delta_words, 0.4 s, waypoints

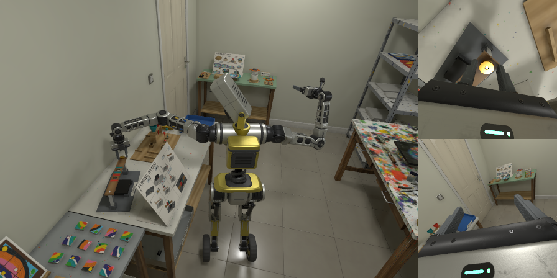R 641 604 1568, -36 9 93, 93 14 34, 110. L -535 995 1273, 0 100 0, 85 0 53, 42. Base. Camera 1929, 2 55 83, 100 -3 0

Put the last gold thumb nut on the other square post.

R right 0 L right 7 up 38 away 8 ccw 3 open 4 B500500500
